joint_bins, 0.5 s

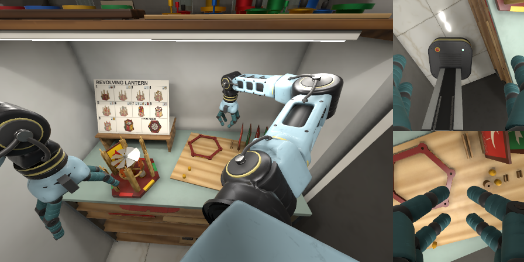R joints 51 115 -67 87 -79 78 -23, 253 -677 1025, -3 -8 -100, -100 4 2, 18, tips 19 -17 131, 19 17 131, -19 17 131, -19 -18 131. L joints 99 2 -82 84 -81 99 -7, 400 -82 1115, 0 0 -100, 0 -100 0, 112, tips 19 66 131, 19 -66 131, -19 -66 131, -19 66 131. Torso joints 747. Base. Head -60 39. Camera 91 -81 1458, 39 -67 -63, -86 -50 0

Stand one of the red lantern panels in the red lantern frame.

128 128 127 127 129 127 126 42 128 128 128 128 128 128 128 128 128 128 128 128 129 126 128 128 128 128 129 255 128 128 128 128 128 128 128 128 128 128 128 128 128 110 122 116 128 128
